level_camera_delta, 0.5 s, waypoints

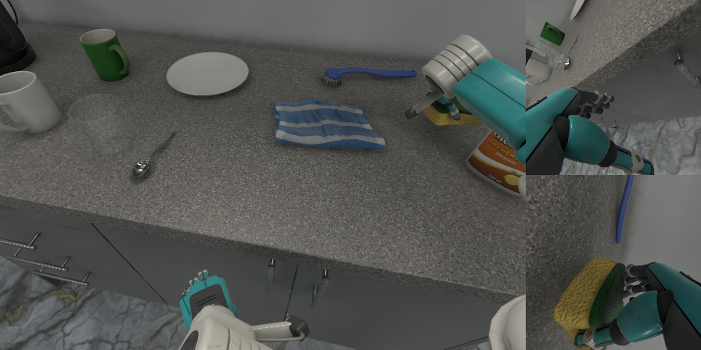R 338 304 425, 65 76 2, -2 -1 100, 53, tips 10 -4 82, 14 58 82, 3 58 82, -8 55 80, -18 54 72. L -51 370 90, 0 100 0, 41 0 -91, 63, tips 10 8 81, 14 -69 82, 3 -70 83, -8 -70 80, -19 -69 68. Camera 1286, 0 77 64, 100 0 0

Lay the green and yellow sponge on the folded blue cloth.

R489493501500500500485t500506501i500496500m500500500r500498500l500500500 L500500500500500500500
